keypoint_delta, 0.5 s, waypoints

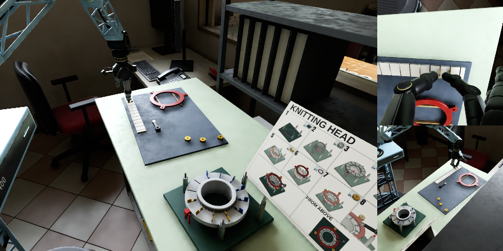R -320 569 1102, 1 100 -2, -38 2 93, 8, tips 0 -17 176, 30 124 157, 0 14 178, -30 125 157. Base. Camera 632, 0 57 82, 100 0 0

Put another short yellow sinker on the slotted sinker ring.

R501520499501501497497501506t500500500i500500500m500500500r500499500 B500500500
